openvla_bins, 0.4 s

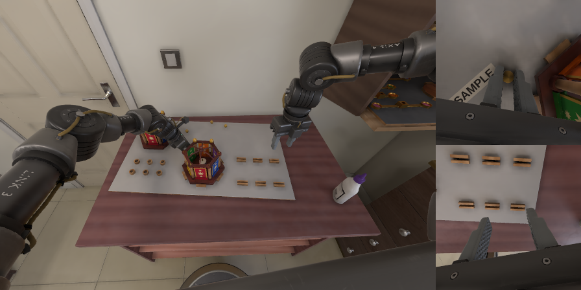R 230 -2 612, 0 66 75, 97 -17 15, 50. L -140 9 840, 38 40 84, 56 62 -55, 15. Base. Camera 663, 0 -66 -75

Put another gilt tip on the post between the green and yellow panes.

128 128 128 128 128 128 115 128 120 119 128 128 128 0 128 128 128
